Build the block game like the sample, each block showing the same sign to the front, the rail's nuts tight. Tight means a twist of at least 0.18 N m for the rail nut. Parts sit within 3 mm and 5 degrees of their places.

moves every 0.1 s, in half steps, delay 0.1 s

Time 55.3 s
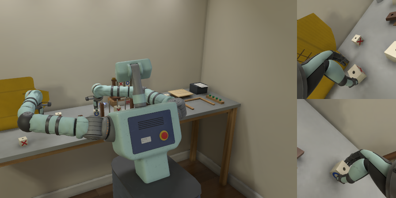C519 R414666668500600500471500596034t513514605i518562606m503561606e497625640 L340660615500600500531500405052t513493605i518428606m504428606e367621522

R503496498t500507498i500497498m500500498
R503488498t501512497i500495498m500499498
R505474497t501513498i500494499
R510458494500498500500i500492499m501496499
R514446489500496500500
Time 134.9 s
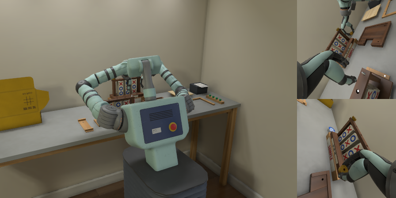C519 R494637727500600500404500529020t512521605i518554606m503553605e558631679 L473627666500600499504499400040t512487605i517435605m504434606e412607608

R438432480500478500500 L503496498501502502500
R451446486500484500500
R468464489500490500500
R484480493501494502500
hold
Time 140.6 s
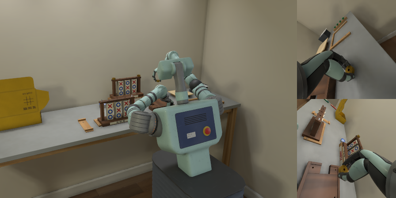C519 R522623713499600500401499512019t512521604i518554606m503553605e586619668 L543672683500600500437500422021t512478605i518444606m504445606e483644610

L499486498
L500474496t501489497i500509498m500504499
L496458493500496500500
L489442490500490500500t501490498
L473428484500482500500
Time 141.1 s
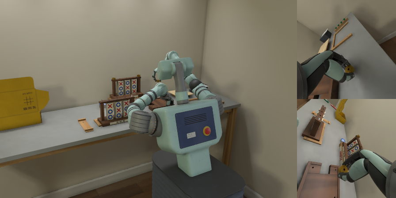C519 R522623713499600500401499512019t512521604i518554606m503553605e586619668 L542666683500600500439500421019t512476604i518444606m503445605e482639611

L456422475500478500500
L441428466500476500500
R497496492t501512497i500492498 L427438458500472500500
R489498483500496500500 L418446454500470500500
R479498470500488500500 L417454453498470501500
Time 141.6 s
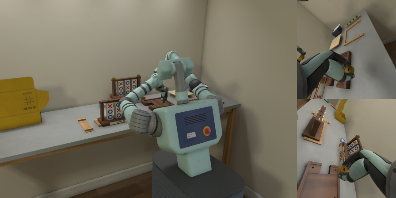C519 R521623713499600500401499512019t512522604i518554606m503553605e585620668 L527648675500600501459501409019t512476605i518444606m503446605e465630606

R463498452500480500500 L414462452498470501500
R452498438500474500500 L411468451498470501500
R446500432500468500500 L410470450497468499500
R442498430500464500500 L410470450498468501500e439478451
R445498430500464500500 L410470450498468501500e444480448
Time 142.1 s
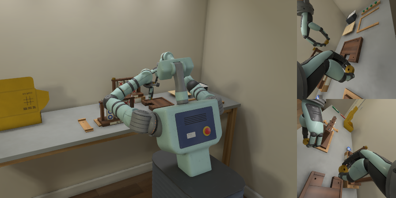C519 R509624698500600500401500488019t512522604i518554606m503553605e577621666 L503639662500600501488500401019t512476605i518444606m503446605e446623594

R449500433500466500500 L411470451498468501500
R450500434500466500500 L411470451498468501500
R449500437498464501500 L411470451498468501500
R448500436498464501500 L411468451500468500500
R449500433500464500500 L411468451500470500500
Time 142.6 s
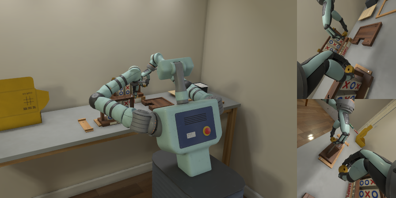C519 R494624681500600499411499455019t512522604i518554606m503553605e564619661 L478631649499600500518500402019t512476605i518444606m503446605e432614575

R448500431500466500500 L413470450497472499500e470482436
R448500431500468500500 L416470451498474501500e476490442
R452504438501470502500 L422470457498476501500e480492444
R461506449499476503500 L429472462498478501500e485490448
R479512466498486501500 L446480470500484500500e490494461
